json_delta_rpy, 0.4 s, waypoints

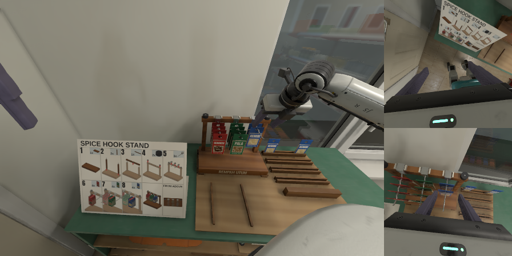R 399 -535 1066, 41 -27 -87, -54 -84 0, 67. L 414 151 1279, 0 0 -100, 0 -100 0, 128. Base. Head -30 36. Camera 146 -43 1385, 70 -41 -59, -50 -87 0

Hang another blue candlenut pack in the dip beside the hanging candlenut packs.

{"right": {"position": {"x": -36.6, "y": -66.7, "z": -9.0}, "rotation": {"roll": 0.0, "pitch": 0.5, "yaw": 0.2}}, "left": {"position": {"x": 0.0, "y": -1.2, "z": 0.3}}, "base": {"forward": 0.0, "left": -0.1, "turn_left": 0.0}, "head": {"pan": 0.1, "tilt": 0.0}}
